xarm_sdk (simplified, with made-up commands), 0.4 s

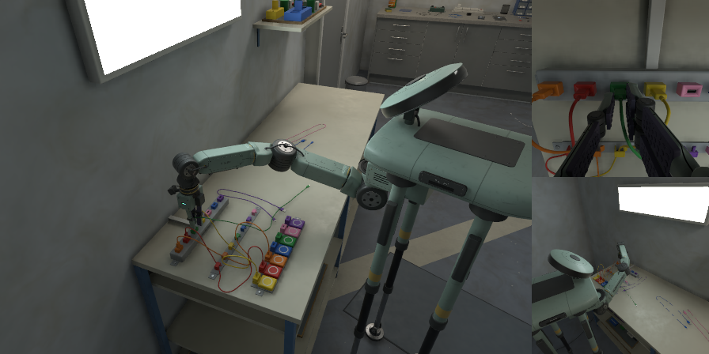R 669 488 936, 1 0 -100, 29 -96 0, 14. Base. Camera -148 1064 1810, 52 -63 -57, -77 -64 -1
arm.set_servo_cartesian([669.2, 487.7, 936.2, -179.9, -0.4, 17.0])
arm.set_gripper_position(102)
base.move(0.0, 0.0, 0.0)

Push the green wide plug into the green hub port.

arm.set_servo_cartesian([669.8, 486.9, 924.5, -180.2, 0.0, 16.9])
arm.set_gripper_position(40)
